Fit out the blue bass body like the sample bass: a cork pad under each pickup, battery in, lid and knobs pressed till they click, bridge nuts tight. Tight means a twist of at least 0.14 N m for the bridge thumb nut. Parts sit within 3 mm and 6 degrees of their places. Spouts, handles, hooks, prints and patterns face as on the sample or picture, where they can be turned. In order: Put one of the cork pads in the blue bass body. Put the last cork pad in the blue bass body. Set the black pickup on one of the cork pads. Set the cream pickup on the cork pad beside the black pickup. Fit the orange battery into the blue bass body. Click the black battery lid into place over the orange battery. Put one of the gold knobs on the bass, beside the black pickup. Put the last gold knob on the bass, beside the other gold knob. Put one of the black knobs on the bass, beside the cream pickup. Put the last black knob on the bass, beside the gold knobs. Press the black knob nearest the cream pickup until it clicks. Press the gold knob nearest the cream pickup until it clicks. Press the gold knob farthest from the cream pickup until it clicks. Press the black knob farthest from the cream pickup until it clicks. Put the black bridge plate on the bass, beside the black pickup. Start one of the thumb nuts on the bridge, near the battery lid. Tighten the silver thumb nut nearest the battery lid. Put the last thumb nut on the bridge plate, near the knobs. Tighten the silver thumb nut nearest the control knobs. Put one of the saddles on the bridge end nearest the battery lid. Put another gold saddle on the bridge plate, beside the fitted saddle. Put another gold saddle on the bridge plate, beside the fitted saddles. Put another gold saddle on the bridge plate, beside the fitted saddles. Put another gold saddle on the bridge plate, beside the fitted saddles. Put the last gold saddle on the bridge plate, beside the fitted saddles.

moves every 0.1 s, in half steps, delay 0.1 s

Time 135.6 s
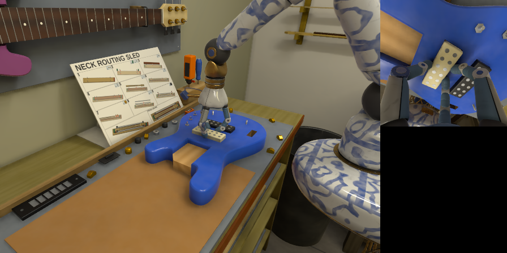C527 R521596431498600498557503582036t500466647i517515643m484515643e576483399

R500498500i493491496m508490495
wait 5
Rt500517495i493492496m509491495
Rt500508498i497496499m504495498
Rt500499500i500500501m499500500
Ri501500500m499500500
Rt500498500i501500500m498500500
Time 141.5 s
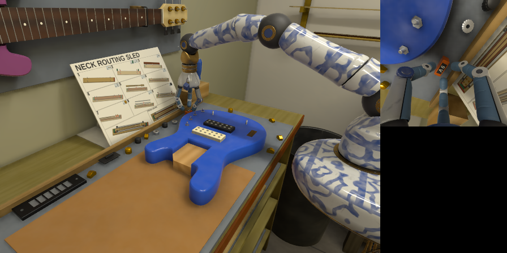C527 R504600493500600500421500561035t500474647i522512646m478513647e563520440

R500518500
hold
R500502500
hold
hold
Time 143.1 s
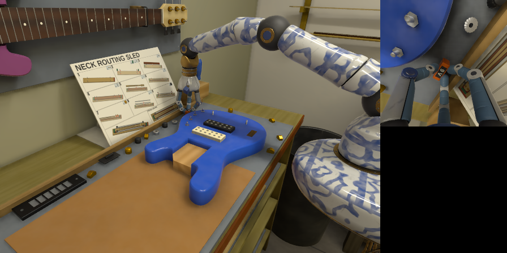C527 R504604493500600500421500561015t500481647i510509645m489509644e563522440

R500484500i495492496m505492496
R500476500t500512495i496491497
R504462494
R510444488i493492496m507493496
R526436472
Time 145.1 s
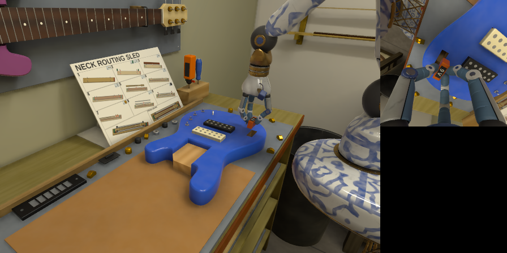C527 R555587435500600501418500557013t500481647i509509644m491509644e605471402

R501514497
R499510503
R501506502
R500502500
Rm506493496
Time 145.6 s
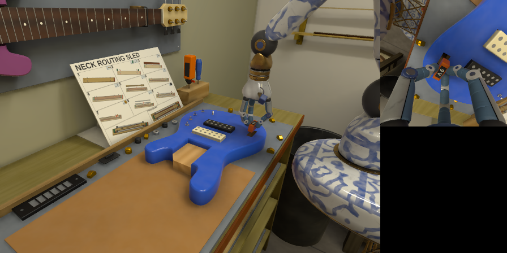C527 R555590435500600500418500557013t500481647i509509644m491509644e603471403

hold
hold
R500500500495500498500
R500502500488498496500
R498506501487498494500
R498506501489498493500
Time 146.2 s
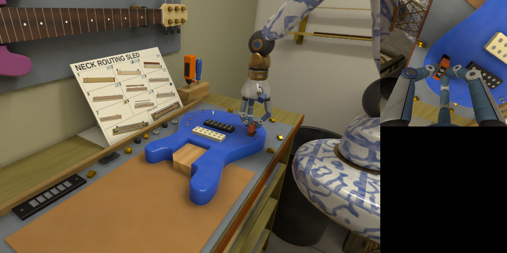C527 R555590435502600496417504556013t500481647i509509644m491509644e602472404

R500502500492500496500
hold
hold
hold
R500500500
R500502500
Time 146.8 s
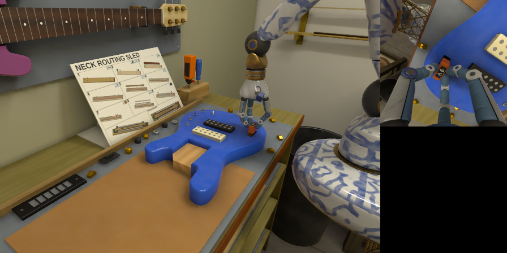C527 R555591435505599490418509556013t500481647i509509644m491509644e600473406

R500506500
R500508500
R500506500
R500506500
R500506500
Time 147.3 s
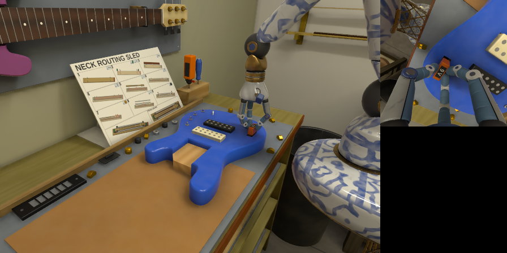C527 R555592435505599490418510556013t500481647i509509644m491509644e599473407

R501506502
R501504502
R500504500
R500506500
R502506499
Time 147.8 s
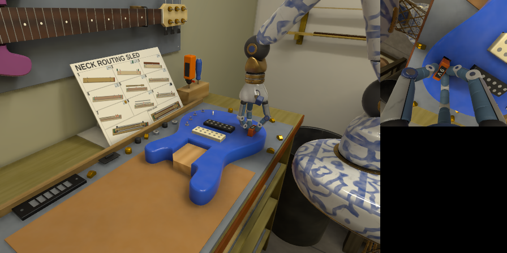C527 R555594435505599490418509556013t500481647i509509644m491509644e598474408

R502506499
R500506500
R500500500
hold
hold
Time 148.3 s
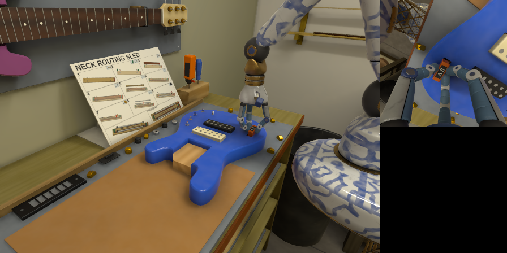C527 R555595434505599490418510556012t500481647i508509644m493509643e597474408

Rm503492497
hold
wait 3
R501504502
R501506502
R501506502
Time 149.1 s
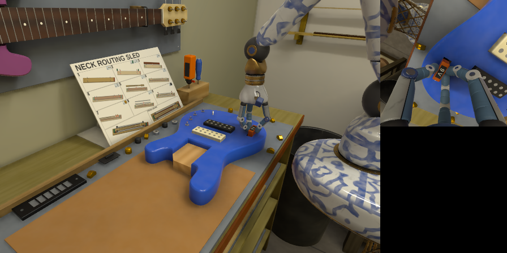C527 R555595435505599490418509556012t500481647i508509644m493509643e597474408

R501506502
R501508504
Ri494491495m502492498
R503504503i494492495m504493497
hold
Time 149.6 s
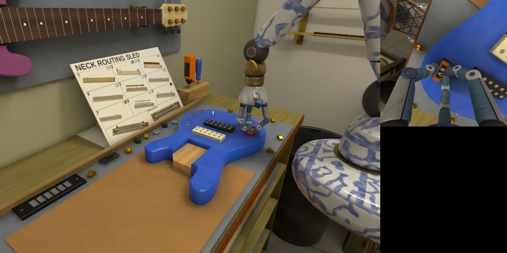C527 R555596434505599490418509556012t500481647i508509644m494509643e596474409

hold
R501500502
hold
hold
hold
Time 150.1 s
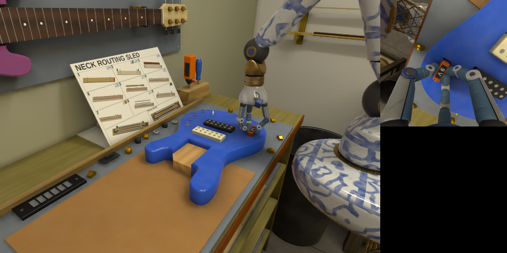C527 R555596434505599490418509556012t500481647i508509644m494509643e597474408

R500500500
hold
hold
hold
R500500500
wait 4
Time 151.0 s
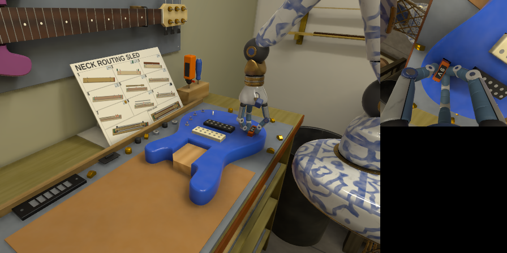C527 R555596434505599490418509556012t500481647i508509644m494509643e597474408

R501502502t500506498i497496498m502496499
R501504504t500499500i499500500m501500500
R503504503i501500500m499501500
R503504503t500499500i501501500m498501500
Rt500499499i502501499m497501500
Rt500498499i502501499m496501500
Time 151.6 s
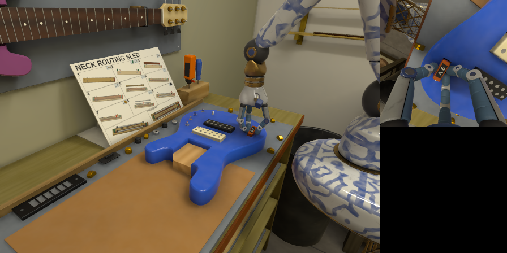C527 R555596435505599490418509556015t500479647i509510645m494510643e596474409

Rt500495499i509503501m490503502
Ri509502502m489502503
Rt500498500i509502502m490502503
Rm493501502
Ri503500501m493501502
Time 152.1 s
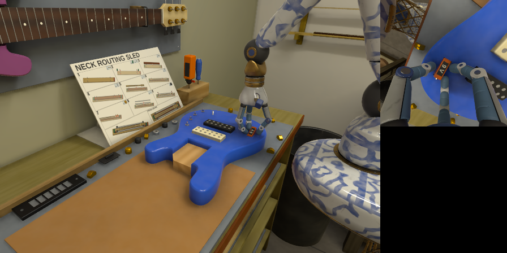C527 R555597435505599490418509556028t500474646i517512645m485512644e596474409

R500500500t500501500i502500501m493501502
R500496500m493502503
R500488500m493502502
R502480499503500497500m495502502
R503472497508498493500m501500500
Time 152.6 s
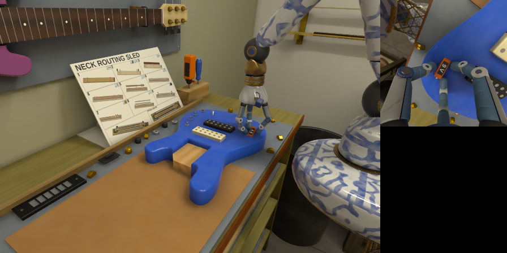C527 R555595435505599490418509556035t500475646i521512647m477513647e597474408

R506474494503498486500
R506484494493500479500m503499499
R505494496484500474500
R505500496482500473500
R505502496486500479500
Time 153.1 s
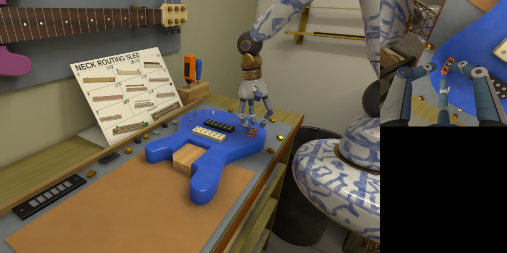C527 R557590434520597488419523554034t500475646i521512647m478513647e595475408

R502502499492500490500
R500500500
hold
hold
Rt500505500i496497500m505498500
R499500498t500509500
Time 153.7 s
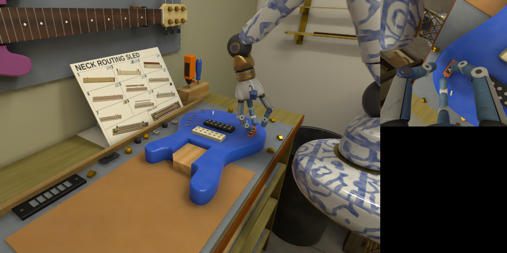C527 R558590433529594481422534552034t500475646i521512647m478513647e590477411

R501502497501502502500t500504500i496497500m505498500
Rt500504500i495498500m505497500
R501502502t500503500i495498500m504497500
R500506500t500503499i496498498m503498498
R500510500t500501500i498499500m502499500
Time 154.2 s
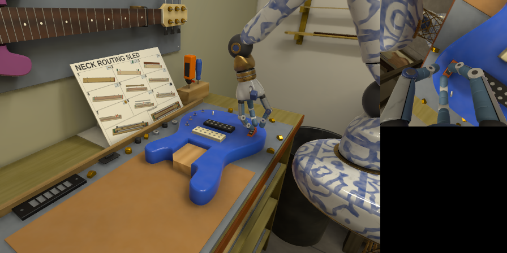C527 R558590433528594481422534553020t500483646i516509647m484509647e590477411

R500510500t500502499i497498498m504498498
R500510500t500505498i492495497m508496497
R500512500t500509495i488493493m511494494
R500512500t500508496i489494494m509495495
R502510499t500496503i506503503m493504504
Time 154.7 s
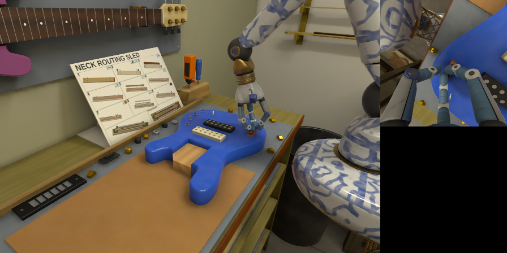C527 R558593433528594481422534553003t500489644i508504643m493504643e589478412

R502510499
R501512502m490507506
R501500502i504504503m488509508
Ri503506503m485510509
Rm484511509
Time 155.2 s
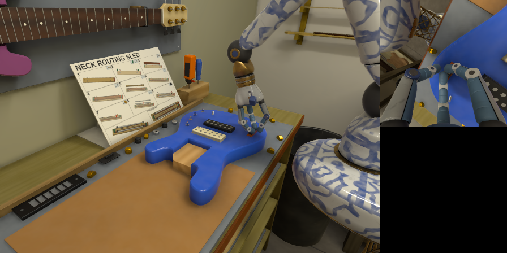C527 R558594432528594481422534553005t500485647i512504645m496501641e588478412

Ri501502500m482511508
Rm481511508
R501504504i500499500m479512509
Rm478513509
R502508506499500498500i499499500m476514509
R503510508m475514509
R503512508m473516509
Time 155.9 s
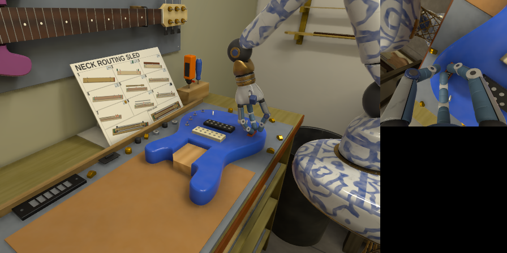C527 R558594432528594481422534553010t500485647i514508647m494504644e588478412

R505514507m472517509
R505516507m470519510
R505518507m468520510
R506520506m467522511
R506522506m465524511
R499500503500500500500m463526511
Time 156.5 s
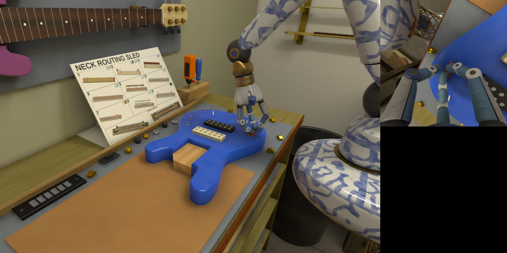C527 R557594432528594481422534553008t500485647i514506646m494501642e588479412

Ri499503501m461527511
Ri500501500m462527509
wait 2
Rm464525507
hold
R505508509t500494500i505503500m458529505
R505502509t500488500i510505500m452532502
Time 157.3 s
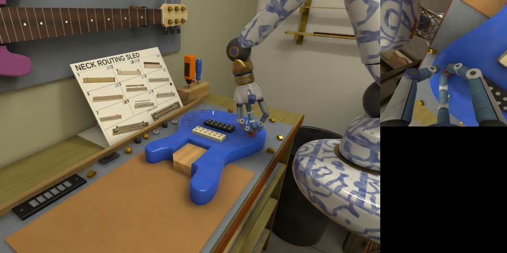C527 R557593432528594481422533553013t500485647i513508646m488506645e588478411

R505496509t500488500i511506500m452531501
R505494509i508504500
R505496509504504501500m460522500
R507500508511508500500m468517500
R503494503518514502500m515488500
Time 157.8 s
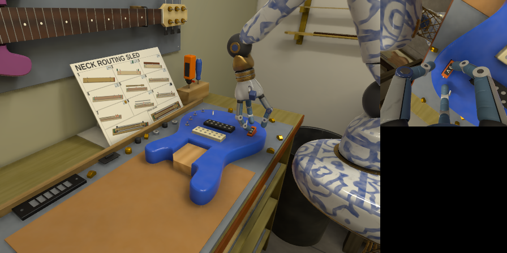C527 R557590433528594482422533553053t500472647i524514646m459527649e590477410

R501492502525516504500m530480500
R502494506529518502500m530480499
R504496505529520502500m518489498
R503498503531520504500
R503500503531520504500
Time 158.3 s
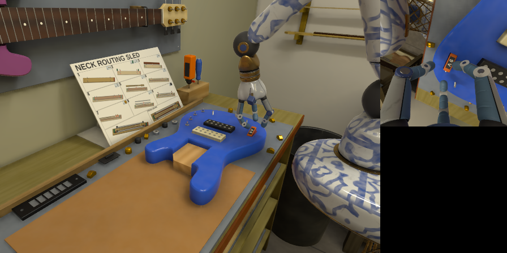C527 R558589435524597501432517571043t500472647i525514646m472516647e594474404

R503502503531520504500
R502504506529518502500
R502504506529518502500
R503504503527518503500
R503504503524514502500
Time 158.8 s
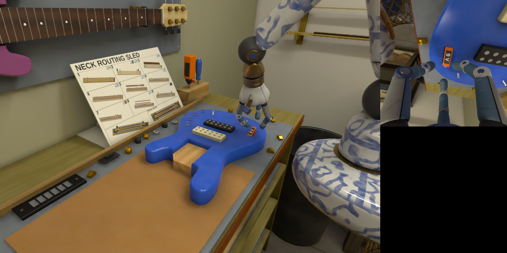C527 R559590437524594524446493584041t500472647i525514646m475515647e595473398

R501504504522512501500
R501504502513510502500
hold
hold
hold
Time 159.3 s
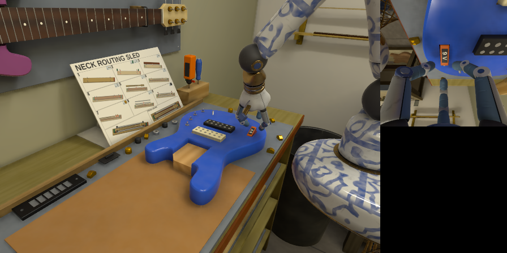C527 R559591438525590535455479587041t500472647i525514646m475515647e593473396

Rt500501500m501499500
R500504500499500503500t500505500i496498500m505497500
R500510500497502503500
R499514498497502503500i496498500
R497514499t500504499i497498499m504497498
R497510499t500501500i499499500m501499500
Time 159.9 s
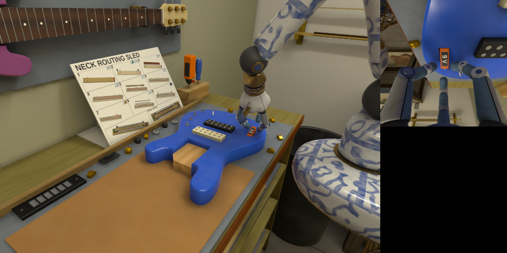C527 R559593437524591533456479587031t500477647i521512646m480512647e592474396

R498506501
R500504500t500499500
hold
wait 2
R500498500t500506500i495498500m506497500
R499498498t500511500i491495500m510494500
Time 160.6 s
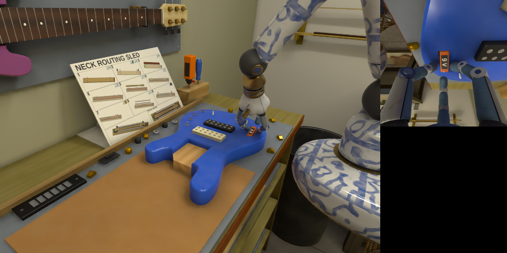C527 R559594437524591534456479587030t500477647i520512646m480511647e591474396

Rt500511500i490494500m507496500
R497500499t500505500i496497500m506497499
R497502499t500502499i497497498m503498498
Rt500505496i492494494m507496495
Rt500509495i488491492m510494494
